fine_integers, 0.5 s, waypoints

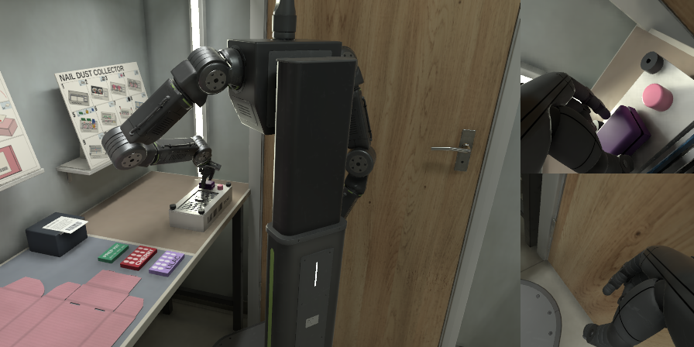R 124 -212 525, -13 22 -97, 89 -41 -22, 22, tips 12 15 104, 13 64 105, 5 37 62, -9 34 55, -18 33 49. L 382 107 843, 21 10 -97, -68 73 -7, 29, tips 12 -11 104, 12 -67 105, 6 -36 61, -8 -34 54, -18 -33 48. Base. Camera -882 588 1400, 81 -46 -36, -48 -88 2
12402,-21246,52540,-24362,-15356,-90,2238,1239,1526,10424,1253,6372,10548,542,3675,6196,-866,3394,5524,-1850,3350,4926,38225,10741,84263,-10738,26995,241,2867,1239,-1055,10439,1240,-6720,10526,568,-3643,6135,-840,-3361,5376,-1780,-3259,4781,0,0,0

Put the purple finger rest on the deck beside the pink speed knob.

12384,-21233,52547,-24358,-15353,-87,2241,1229,1525,10424,1245,6380,10549,542,3614,6185,-868,3397,5538,-1800,3355,4874,38149,10728,92660,-10738,26994,241,2873,1246,-1053,10440,1251,-6772,10531,568,-3659,6195,-839,-3360,5519,-1758,-3253,4932,-3,-1,0
